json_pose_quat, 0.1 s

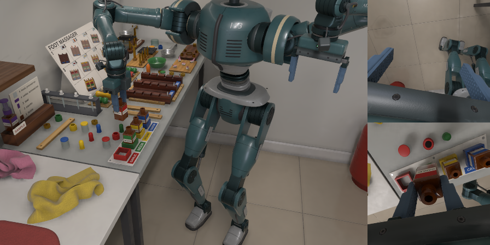R 450 -216 165, -1 -1 -100, -98 -20 1, 38. L 305 396 373, 0 0 -100, 0 -100 0, 110. Base. Camera 1174 568 753, -70 -48 -53, -57 82 1
{"right": {"position": [0.450, -0.216, 0.165], "rotation": [0.005, 0.775, -0.632, -0.001], "gripper": 0.038}, "left": {"position": [0.305, 0.396, 0.373], "rotation": [0.001, -1.000, 0.000, -0.001], "gripper": 0.110}, "base": [0.000, 0.000, 0.000]}

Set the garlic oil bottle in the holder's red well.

{"right": {"position": [0.491, -0.180, 0.160], "rotation": [0.003, 0.794, -0.608, 0.004], "gripper": 0.028}, "left": {"rotation": [0.000, -1.000, 0.000, 0.000]}}
